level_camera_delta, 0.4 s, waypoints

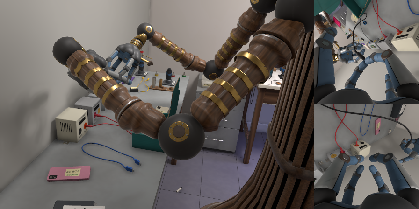R -175 418 1189, -47 64 -61, -66 -71 -25, 29, tips 0 -24 179, 25 0 179, 0 25 179, -24 0 179. L -203 366 1016, 15 57 81, -11 82 -56, 0, tips 0 7 163, 116 0 177, 0 -8 163, -116 0 177. Base. Camera 1465, 2 42 91, 100 -5 0

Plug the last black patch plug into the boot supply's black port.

R501500505499500500499t500500500i501500500m500500500r500500500 L501500505499500500500t500486486i500500499m499516487r500500500 B500498500
